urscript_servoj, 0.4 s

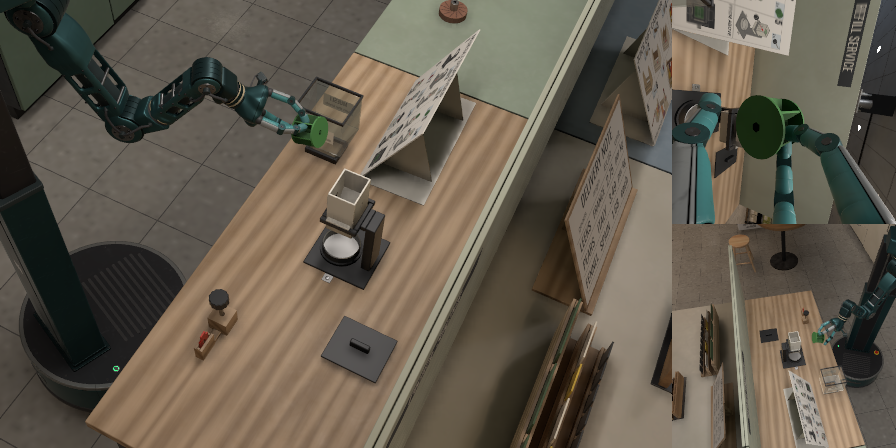R joints 47 18 121 14 -101 27, 460 -388 340, 59 -75 -29, -18 -47 86, 52, tips 0 -87 152, 7 4 153, -7 4 152. Torso joints 776. Base. Camera -347 -1371 1733, 40 42 -81, 77 -64 5
servoj([0.8204, 0.3076, 2.1035, 0.2364, -1.7549, 0.4672])
rq_move(165)
set_thumb([0.000, -0.087, 0.152])
set_index([0.007, 0.004, 0.153])
set_middle([-0.007, 0.004, 0.152])
set_torso([0.776])
set_base([0.000, 0.000, 0.0000])

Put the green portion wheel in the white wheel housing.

servoj([0.8711, 0.5943, 1.7491, 0.0626, -1.8628, 0.3356])
rq_move(164)
set_index([-0.007, -0.004, 0.144])
set_middle([0.007, -0.005, 0.143])
set_base([0.000, 0.000, 0.0003])
